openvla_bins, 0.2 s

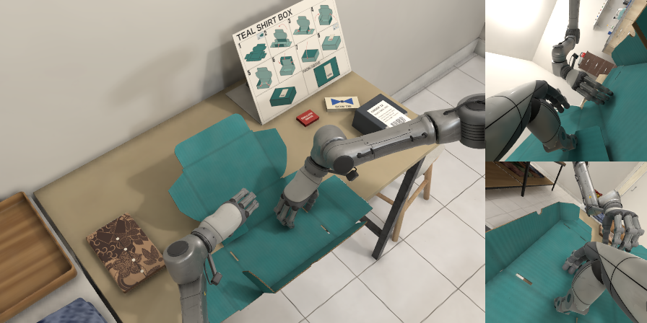R 155 145 1349, 5 60 80, -78 52 -35, 56, tips 13 15 134, 25 87 135, 7 87 135, -11 87 131. L -2 130 1280, 24 -14 96, -67 70 27, 54, tips 13 -16 134, 25 -87 135, 6 -87 135, -12 -87 131. Base. Camera 1148, 1 -64 -77

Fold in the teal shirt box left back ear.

128 128 128 128 128 128 137 128 128 128 128 128 128 128 128 128 128 128 128 121 135 110 128 128 128 133 128 128 128 128 128 128 128 128 128 128 128 128 128 128 128
